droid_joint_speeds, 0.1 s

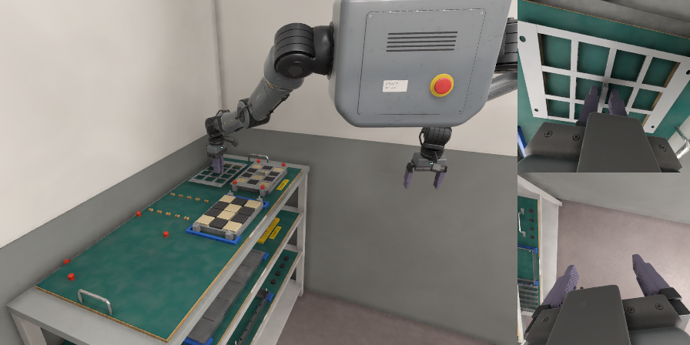R joints 74 51 -120 131 -57 -46 161, 283 -220 101, 20 0 -98, 1 -100 0, 94. L joints 44 20 26 28 19 -74 20, 556 563 37, 0 0 -100, 94 -34 0, 21. Torso joints 536. Base. Camera -839 279 656, 91 7 -41, 6 -100 -3

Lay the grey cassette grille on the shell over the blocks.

[0.00, 0.00, 0.00, 0.00, 0.00, 0.00, 0.00, 0.00, 0.00, 0.00, 0.00, 0.00, 0.00, 0.00, 0.00, 1.00, 0.000, 0.000, 0.000, 0.00]
